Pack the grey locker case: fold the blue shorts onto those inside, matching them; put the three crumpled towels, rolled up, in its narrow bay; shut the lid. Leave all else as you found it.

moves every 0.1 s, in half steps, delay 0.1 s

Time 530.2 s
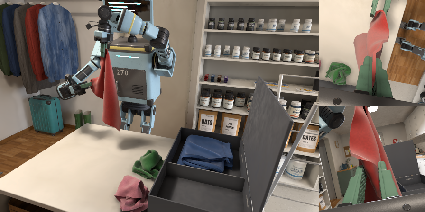C520 R407569540587463466464501407020e335599632 L425533534490599503532500595003e500506552

hold
hold
hold
hold
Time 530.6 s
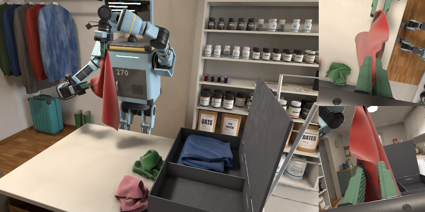C520 R407569540587463466464501407020e335599632 L425533534490599503532500595003e500506552

hold
hold
hold
hold
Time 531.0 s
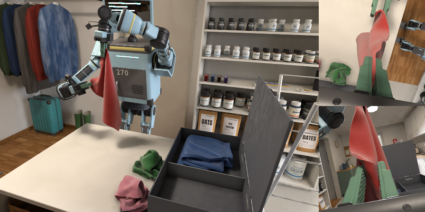C520 R407569540587463466464501407020e335599632 L425533534490599503532500595003e500506552

hold
hold
hold
hold
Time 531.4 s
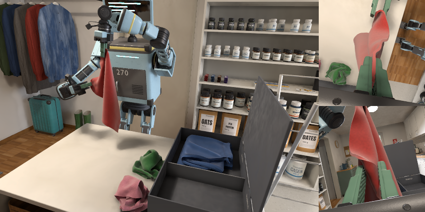C520 R407569540587463466464501407020e335599632 L425533534490599503532500595003e500506552

hold
hold
hold
hold
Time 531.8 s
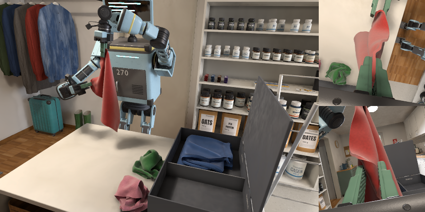C520 R407569540587463466464501407020e335599632 L425533534490599503532500595003e500506552

hold
hold
hold
hold
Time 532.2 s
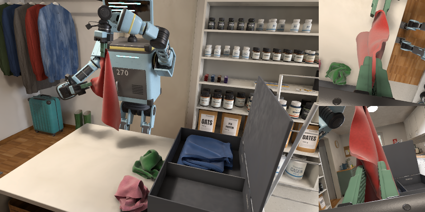C520 R407569540587463466464501407020e335599632 L425533534490599503532500595003e500506552

hold
hold
hold
R498500501497500499506
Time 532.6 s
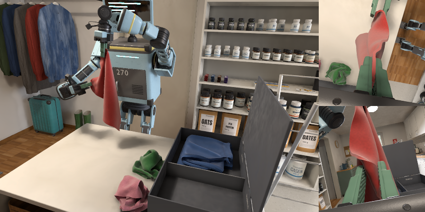C520 R407569540587463466464500407020e335599632 L425533534490599503532500595003e500506552

R487506506496500495500
R476514510497500490508
R470518512496500489500
R473518513496498489507
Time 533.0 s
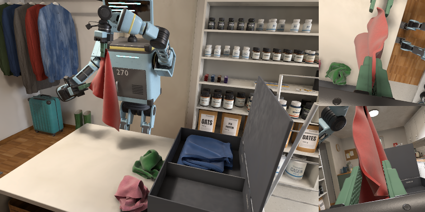C520 R403571542585458467464500407034e336601634 L425533534490599503532500595003e500506552

R478524509496498487500
R482528508492500484504
R487530506491500480500
R489530504490500476504
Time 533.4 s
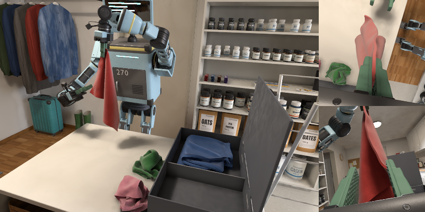C520 R398577544579447470464500407045e340607637 L425533534490599503532500595003e500506552

R492534502492500475500
R492536502492500475503
R493536504491500478500
R495534504491500480503
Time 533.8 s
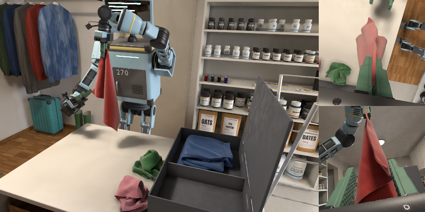C520 R397584544568432474464500407052e350614636 L425533534490599503532500595003e500506552

R496534501494500481500
R496532501494498483500
R498520501496498489500
hold
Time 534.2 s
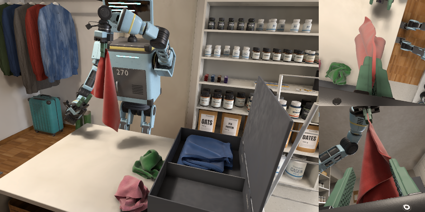C520 R396591545558422478465500406055e359618634 L425533534490599503532500595003e500506552

hold
hold
hold
hold
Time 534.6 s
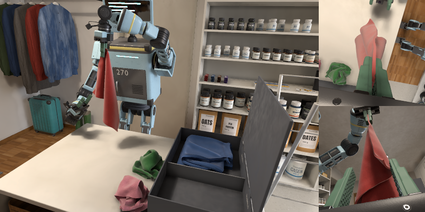C520 R396592545558421478465500406055e360618633 L425533534490599503532500595003e500506552

hold
hold
hold
hold
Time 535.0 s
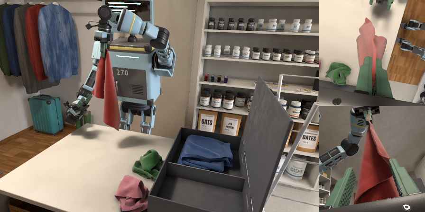C520 R396592545558421478465500406055e360618633 L425533534490599503532500595003e500506552

hold
hold
hold
hold
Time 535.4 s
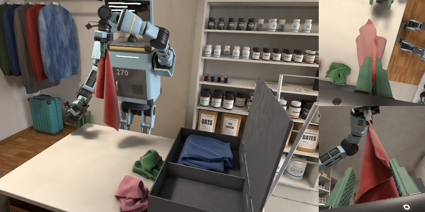C520 R396592545558421478465500406055e360618633 L425533534490599503532500595003e500506552

hold
hold
hold
hold
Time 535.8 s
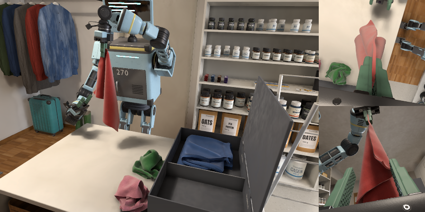C520 R396592545558421478465500406055e360618633 L425533534490599503532500595003e500506552

hold
hold
hold
hold
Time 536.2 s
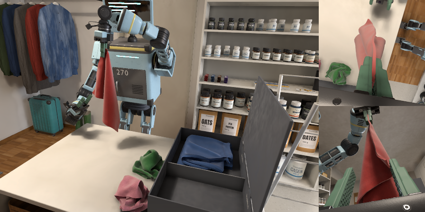C520 R396592545558421478465500406055e360618633 L425533534490599503532500595003e500506552

hold
hold
hold
hold
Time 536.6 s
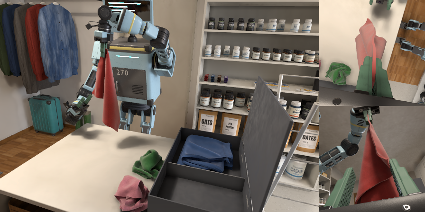C520 R396592545558421478465500406055e360618633 L425533534490599503532500595003e500506552

hold
hold
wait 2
R497500490501494502497
R496502480501486504493
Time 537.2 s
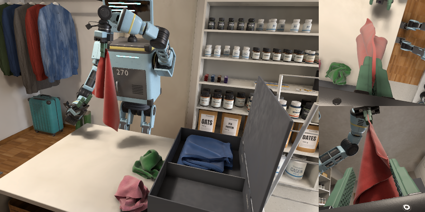C520 R396592545558421478465500406055e360618633 L425533534490599503532500595003e500506552

R496502474501480504500
R495504472501478504496
R494504470500478506500
R495504472500478506496
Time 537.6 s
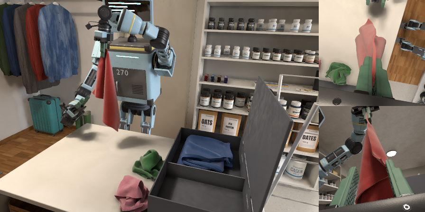C520 R395592540562423486478500403044e361613623 L425533534490599503532500595003e500506552

R496502474501478504500
R497502478501482504500
R498498486501490504500
hold
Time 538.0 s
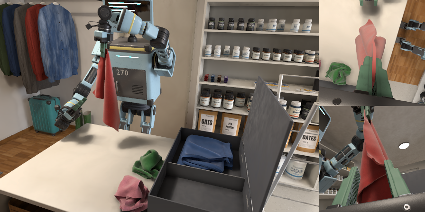C520 R394593535566425496493500400040e365603608 L425533534490599503532500595003e499506552

hold
R500500500
hold
hold
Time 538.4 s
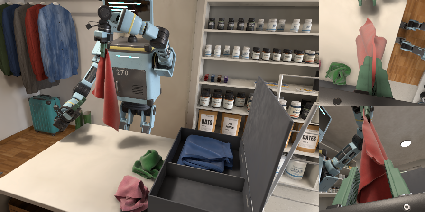C520 R394593534567426496495500400040e366602606 L425533534490599503532500595003e500506552

hold
hold
hold
hold
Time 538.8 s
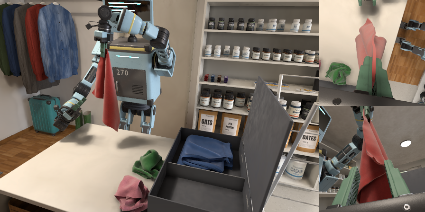C520 R394593534567426496495500400040e366602606 L425533534490599503532500595003e500506552

hold
hold
hold
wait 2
R505500503498506494500
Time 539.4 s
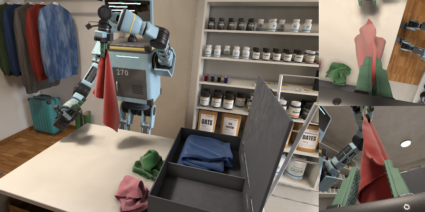C520 R394593534567426496495500400040e366602606 L425533534490599503532500595003e500506552

R511498507496514489500
R513498508498518486500
R513496506498518486497
R516498505496520487500
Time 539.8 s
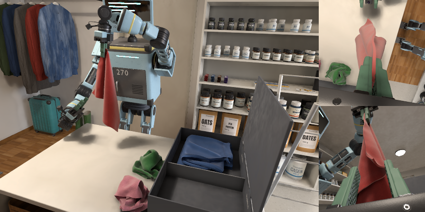C520 R396592535560421491484499401039e366607611 L425533534490599503532500595003e500506552

R518498503495522485500
R520496502496522482500
R519496500496522482500e525522519
R519496500494522483500
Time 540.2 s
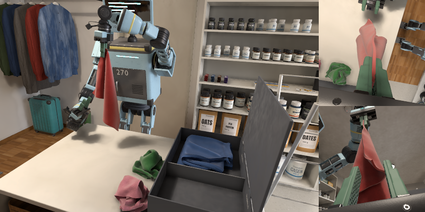C520 R400591536548414485468499405037e371613617 L425533534490599503532500595003e500506552

R520496498495522485497
R520492496496522487497
R520484496494520487500
R522480495494518487500
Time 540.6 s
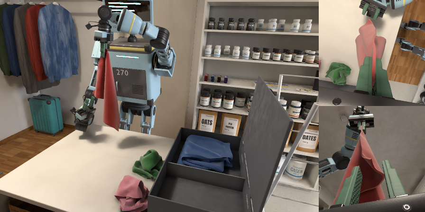C520 R404590535536408481453500412034e377617619 L425533534490599503532500595003e499506552

R517480494494516489500
R511488496496510495500
hold
hold
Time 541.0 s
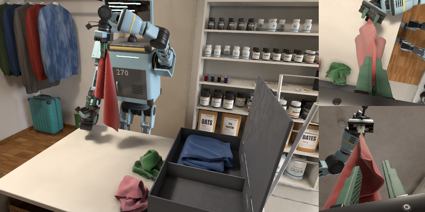C520 R407586534528406481444500417034e384617619 L425533534490599503532500595003e500506552

hold
R505496496
R512488492
R516480491
R518474490
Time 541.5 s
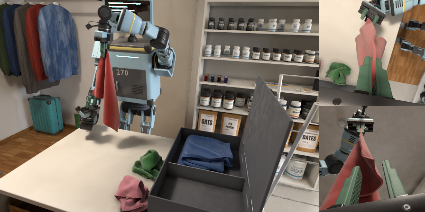C520 R408585533528406481444500417034e384617618 L425533534490599503532500595003e500506552

R516468492
R516462492
R515458493
R515458493500500500496
